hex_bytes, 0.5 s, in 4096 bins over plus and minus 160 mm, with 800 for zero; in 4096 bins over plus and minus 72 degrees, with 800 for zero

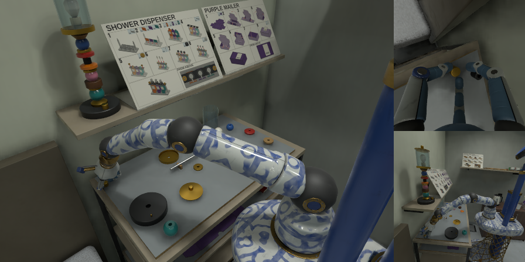R -411 696 745, -40 86 30, 16 -25 95, 30, tips 0 -23 146, 20 11 147, -20 11 147. Base. Camera 734, -3 54 84, 100 5 0

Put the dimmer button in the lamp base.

7FD803809800800800DFA8008648007C07D77FF8437D6800800800800
